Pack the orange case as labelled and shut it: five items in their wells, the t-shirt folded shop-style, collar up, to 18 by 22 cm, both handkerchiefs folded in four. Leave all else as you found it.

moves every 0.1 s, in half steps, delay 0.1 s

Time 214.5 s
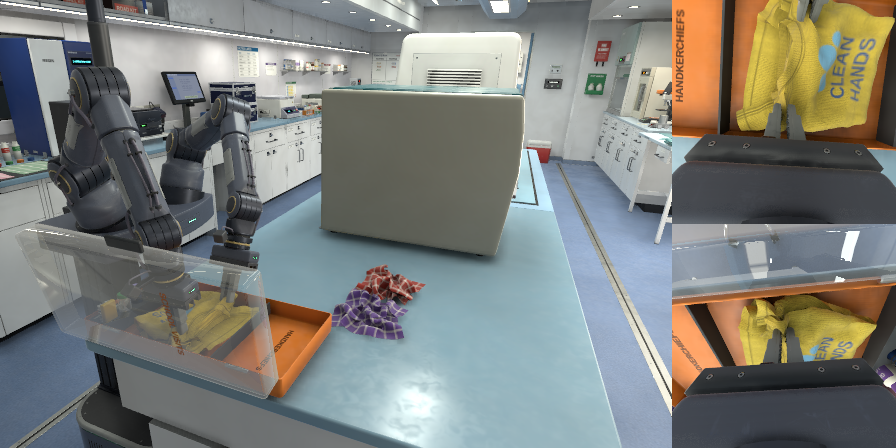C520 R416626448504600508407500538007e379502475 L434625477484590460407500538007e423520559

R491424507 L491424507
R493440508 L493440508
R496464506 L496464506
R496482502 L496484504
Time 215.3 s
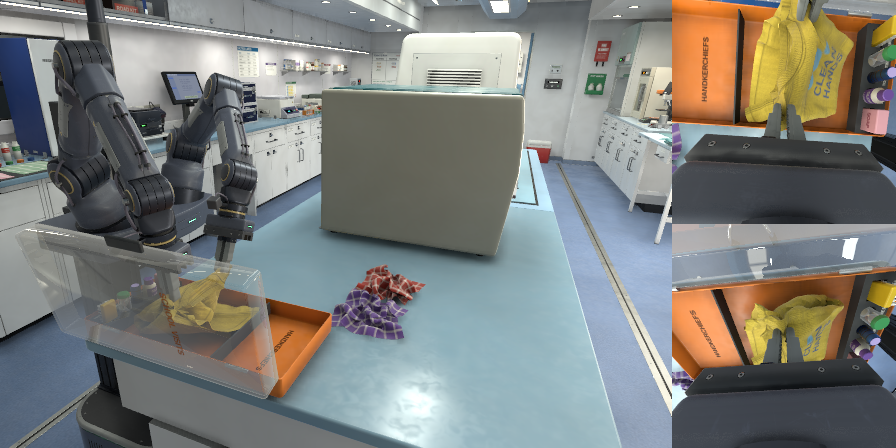C520 R414611449503600508407500538007e372495480 L433610479484591461407500538007e420511563

hold
R498498502500502500500
hold
R500498502
hold
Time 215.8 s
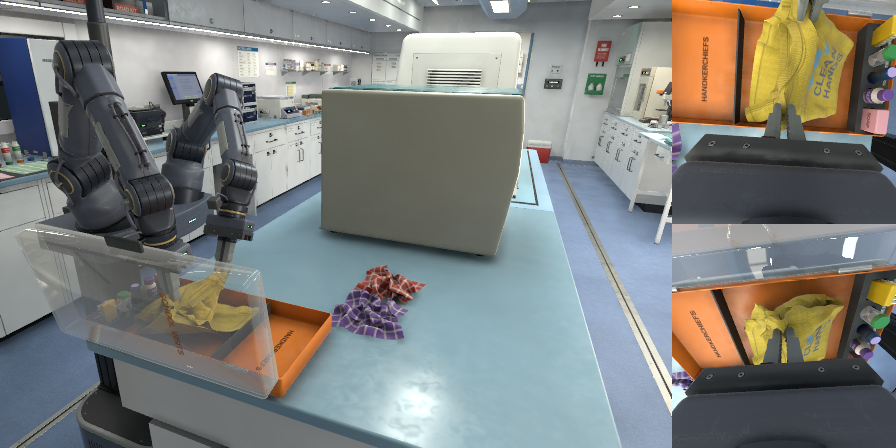C520 R414611449503600508408500538007e372495480 L433610479484590461407500538007e420511563

hold
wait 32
R502514498 L502514498
R508534495 L506534494
R513552491 L511556493502500500500
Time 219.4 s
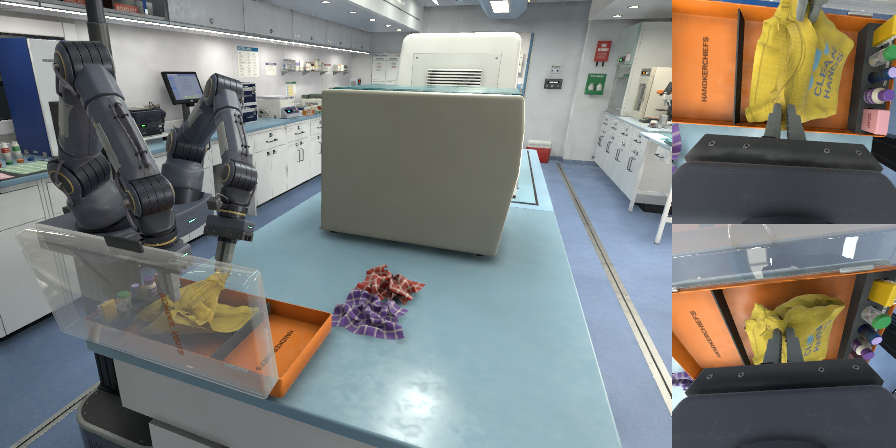C520 R415613448503600508408500538007e375497478 L433612478484591461407500538007e421514561

R513566489 L511570493
R509572491 L509574493
R504568494 L506570496
R502552498498500500500 L502554500
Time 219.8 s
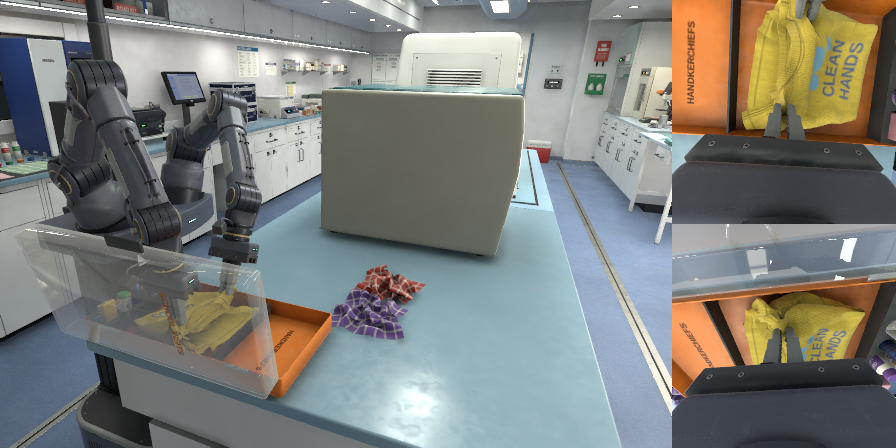C520 R418630446503600509408500538007e382508473 L436629476484591462408499538007e425526556

R500532500498500500513 L500534502
R498512502 L500512502
hold
hold
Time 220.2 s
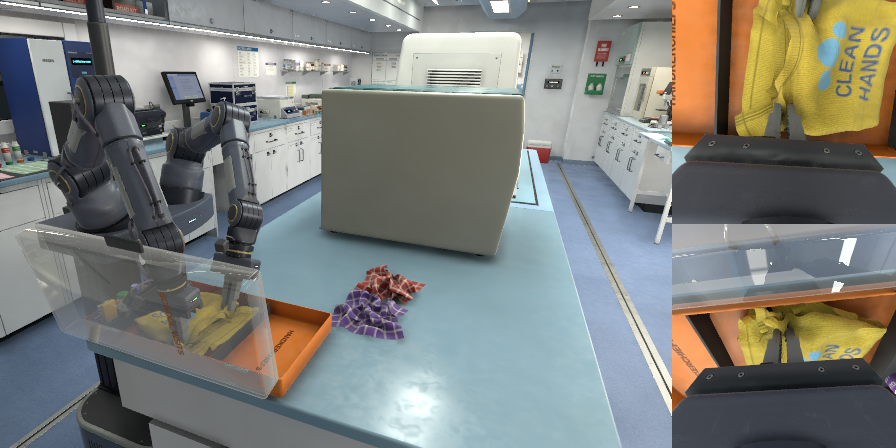C520 R418634445503600508408500538016e384511472 L436634476484591461407500538007e426529555

R500500502500500500515
hold
hold
hold
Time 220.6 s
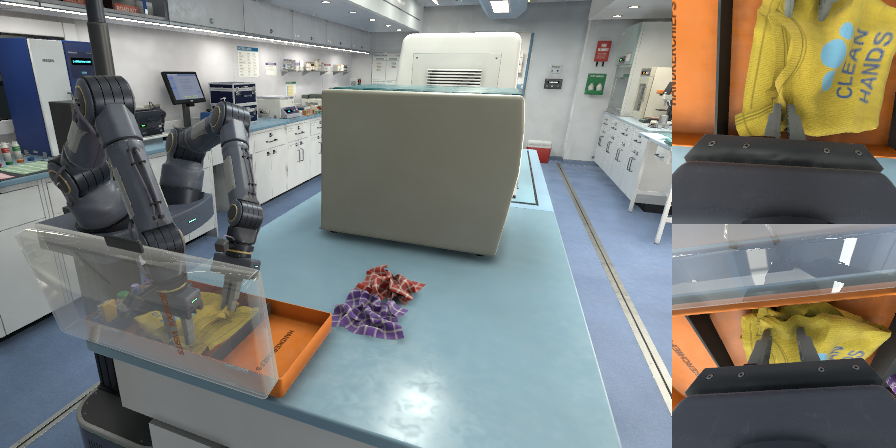C520 R418634445503600508408500538035e384511471 L436634476484591461407500538007e426529555

R498498502500500500505
hold
hold
hold
R500494502
